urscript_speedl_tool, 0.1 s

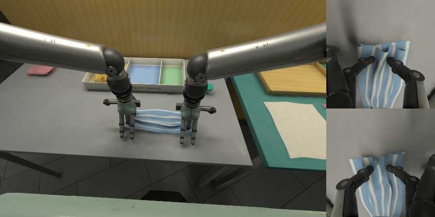R 111 537 335, 3 100 3, -11 3 -99, 25, tips 0 -24 145, 23 99 133, 0 19 146, -23 100 132. L -144 538 360, 2 100 2, 11 -2 99, 24, tips 0 23 144, 23 -97 134, 0 -19 146, -23 -99 132. Base. Head 3 52. Camera 558, 0 79 61, 100 0 0

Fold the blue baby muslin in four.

speedl(in_tool([0.004, -0.001, -0.034, -0.06, -0.08, 0.05]), a=5) # right
rq_move(203) # right
set_thumb([0.000, 0.000, 0.000]) # right
set_index([0.000, 0.000, 0.000]) # right
set_middle([0.000, 0.000, 0.000]) # right
set_ring([0.000, 0.000, 0.000]) # right
speedl(in_tool([0.003, 0.000, -0.033, 0.01, 0.04, 0.00]), a=5) # left
rq_move(189) # left
set_thumb([0.000, 0.030, 0.005]) # left
set_index([0.000, 0.000, 0.000]) # left
set_middle([0.000, -0.038, 0.004]) # left
set_ring([0.000, -0.010, -0.010]) # left
set_base([0.000, 0.000, 0.00])
set_head([0.00, 0.00])
